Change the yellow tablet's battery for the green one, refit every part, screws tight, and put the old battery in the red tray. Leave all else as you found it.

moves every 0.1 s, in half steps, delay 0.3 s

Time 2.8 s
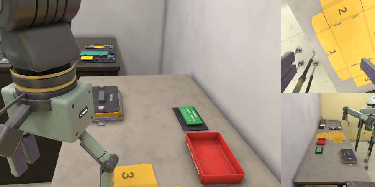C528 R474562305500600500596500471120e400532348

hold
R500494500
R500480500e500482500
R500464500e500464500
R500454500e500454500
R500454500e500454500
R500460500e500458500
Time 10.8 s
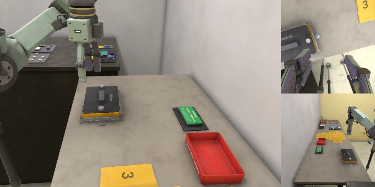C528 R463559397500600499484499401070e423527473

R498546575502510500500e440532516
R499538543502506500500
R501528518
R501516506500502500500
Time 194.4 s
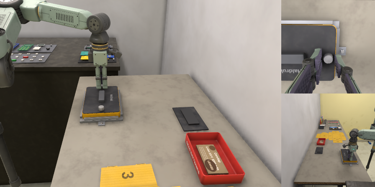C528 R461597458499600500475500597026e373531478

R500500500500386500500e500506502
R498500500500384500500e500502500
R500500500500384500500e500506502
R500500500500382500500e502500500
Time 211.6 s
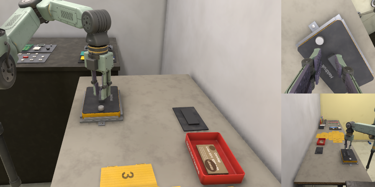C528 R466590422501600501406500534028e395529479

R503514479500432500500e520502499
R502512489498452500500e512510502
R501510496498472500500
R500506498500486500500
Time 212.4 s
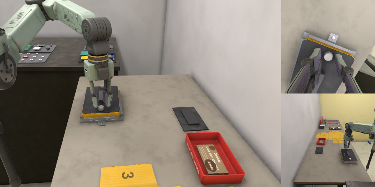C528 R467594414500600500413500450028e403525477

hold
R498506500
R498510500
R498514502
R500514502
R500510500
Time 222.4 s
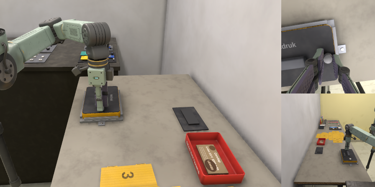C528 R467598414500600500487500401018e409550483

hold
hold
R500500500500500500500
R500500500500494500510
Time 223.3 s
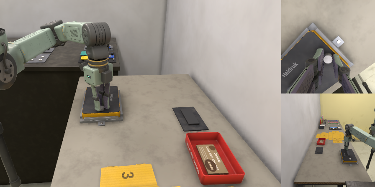C528 R467598414500600500446500416018e410552483

R500500500500382500500
R500500500500384500500
R500500500500382500500
R500500500500384498500
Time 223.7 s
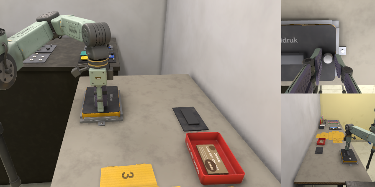C528 R467598414500600500523500403026e407543482

R500498500500384498500e484448486
R500500500498384500500e491474493
R500500502498386500500e495492497
R500500500500386500500e502506502
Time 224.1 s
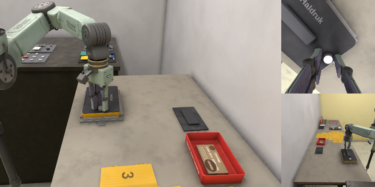C528 R467598414500600501589500455026e405534480

R500500500500384500500e500498500
R500500500500384500500e500504502
R500500500500382500500e498498500
R500500500500384500500e500504502
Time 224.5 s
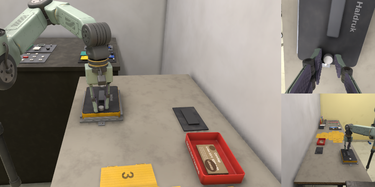C528 R467598414500600500592500539026e404530479

R500500500500382500500e498496500
R500500500500384500500e500504502
R500500500500382500500e500498498
R500500500500382500500e500504502
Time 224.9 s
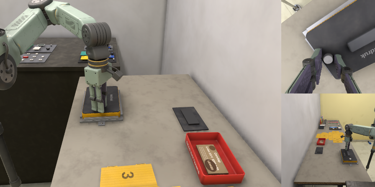C528 R467598414500600500530500595026e404530479

R500500500500384500500e498498500
R500500500500384500500e500504502
R500500500500382500500e500498498
R500500500500382500500e500494498
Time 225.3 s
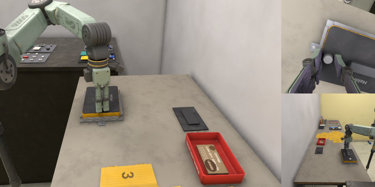C528 R467598414500600500447500585026e404530479

R500500500500384500500e500496498
R500500500500392500500
R500500500500414500489
R500498500500482500500e500496498
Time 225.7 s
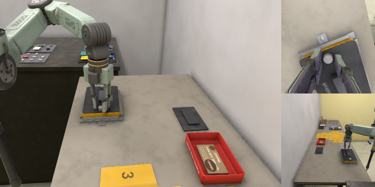C528 R467598414500600500401500515026e404530479

R500500500500556500500
R502502500500598500500
R500502500500612500500
R500502500500618500500e512552514
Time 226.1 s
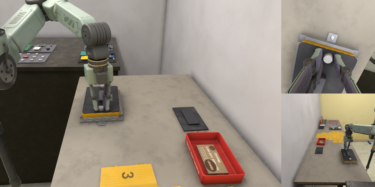C528 R467598414500600500407500463021e403527478

R500502500500618500500
R500502500500620500500
R500502500500618500500
R500502500500618500500e513548506
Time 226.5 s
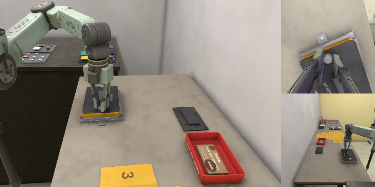C528 R467598414500600500407500538018e405536481

R500502500500620500500
R500502500500620500500
R500502500500616500500e502506500
R500502500500618500500
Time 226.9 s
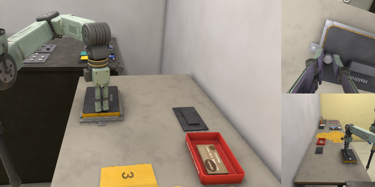C528 R467598414500600500469500595018e408545482

R500502500500616500500e500496498
R500502500500618500500e496496501
R500502500500618500500
R500502500500620500500e500496498
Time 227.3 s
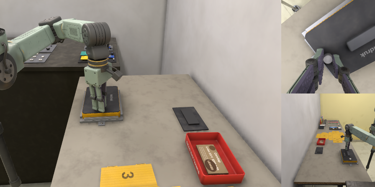C528 R467598414500600500553500585018e409550483

R500502500502616500500
R500502500502614500500e506510499
R500500500500616502500e500494500
R498500500500618500500
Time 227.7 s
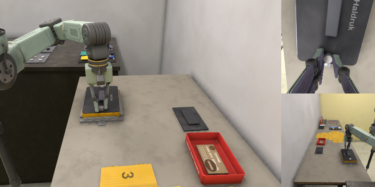C528 R467598414500600500599500513018e409549483

R498500500500616500500e500498498
R500502500500618500500e500494498
R500502500502616500500
R500502500502616500500e500496500
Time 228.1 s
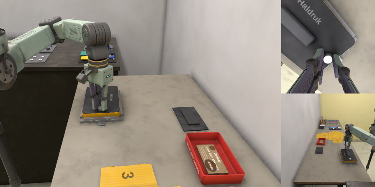C528 R467598414501600500575499434018e409550483

R500500500500618500500e500494498
R500500500500606500500
R500502500500592500500
R500502500502556500500
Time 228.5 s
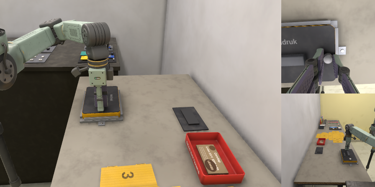C528 R467598414501600500497500400018e409550483

R500500500502520500500
hold
hold
R500500500500464500508
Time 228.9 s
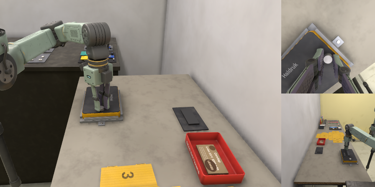C528 R467598414500600500438500421018e410553483

R500500500500426500500
R500500502500404500500
R500500500498396500500
R500500500498392500500
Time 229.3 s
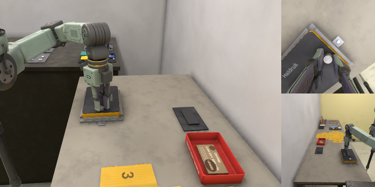C528 R467598414500600500445500416019e410552483

R500500500500390500500
R500500500500392500500
R500500500500394500500
R500500500500394500500
